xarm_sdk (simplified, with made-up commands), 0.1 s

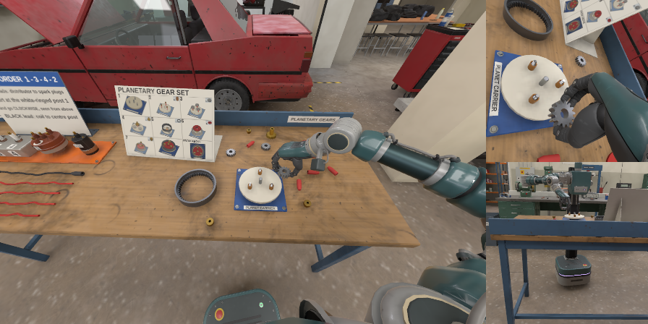R 460 -221 945, 0 0 -100, 69 72 0, 37, tips 15 20 124, 24 74 125, 7 71 125, -10 42 56, -22 42 51. Base. Head -9 48. Camera 130 -18 1390, 66 -11 -74, -16 -99 0
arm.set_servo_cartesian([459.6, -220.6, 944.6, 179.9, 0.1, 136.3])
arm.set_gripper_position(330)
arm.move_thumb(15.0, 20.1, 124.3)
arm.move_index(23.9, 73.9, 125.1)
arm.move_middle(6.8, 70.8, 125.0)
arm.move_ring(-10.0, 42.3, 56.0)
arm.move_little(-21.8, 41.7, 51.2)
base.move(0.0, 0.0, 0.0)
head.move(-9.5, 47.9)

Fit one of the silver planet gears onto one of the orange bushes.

arm.set_servo_cartesian([491.1, -177.3, 953.4, 179.8, 0.2, 130.5])
arm.set_gripper_position(198)
arm.move_thumb(16.1, 37.6, 120.5)
arm.move_index(22.8, 64.6, 123.5)
arm.move_middle(6.4, 61.7, 122.3)
arm.move_ring(-10.4, 41.8, 56.4)
arm.move_little(-21.3, 41.3, 51.5)
base.move(0.1, 0.0, 0.0)
